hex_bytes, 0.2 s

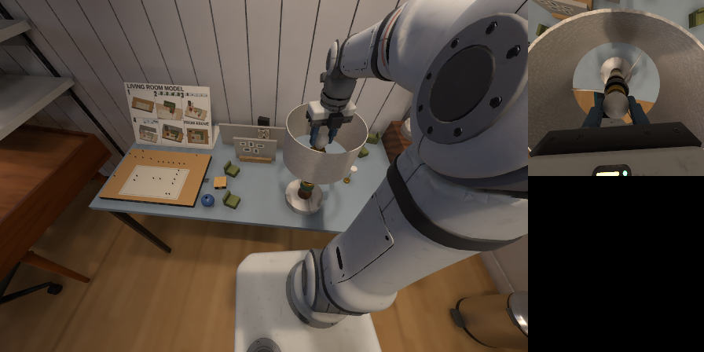R 171 406 437, 0 100 0, 98 0 18, 43. Base. Camera 752, 0 80 60, 100 0 0

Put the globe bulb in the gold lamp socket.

8008008007FF800807825800800800
